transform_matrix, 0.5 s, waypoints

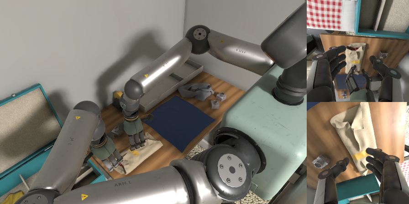R 491 157 81, -3 6 -100, -96 29 5, 40, tips 0 -30 145, 23 28 147, 0 28 147, -23 28 147. L 463 306 150, 13 -14 -98, 99 4 13, 59, tips 0 39 145, 23 -38 147, 0 -38 147, -23 -37 147. Base. Camera -5 495 886, 53 -50 -69, -70 -71 -3
right matrix: -0.295 -0.955 -0.029 0.491 -0.954 0.293 0.061 0.157 -0.050 0.046 -0.998 0.081; gripper: 0.040; thumb: 0.000 -0.030 0.145; index: 0.023 0.028 0.147; middle: 0.000 0.028 0.147; ring: -0.023 0.028 0.147
left matrix: -0.023 0.991 0.132 0.463 0.990 0.041 -0.137 0.306 -0.141 0.127 -0.982 0.150; gripper: 0.059; thumb: 0.000 0.039 0.145; index: 0.023 -0.038 0.147; middle: 0.000 -0.038 0.147; ring: -0.023 -0.037 0.147
base: 0.000 0.000 0.000

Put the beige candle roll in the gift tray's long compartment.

right matrix: -0.103 -0.995 -0.015 0.480 -0.994 0.103 0.018 0.163 -0.016 0.017 -1.000 0.072; gripper: 0.047; thumb: 0.000 -0.034 0.145; index: 0.023 0.032 0.147; middle: 0.000 0.032 0.147; ring: -0.023 0.032 0.147
left gripper: 0.060; ring: -0.023 -0.038 0.147
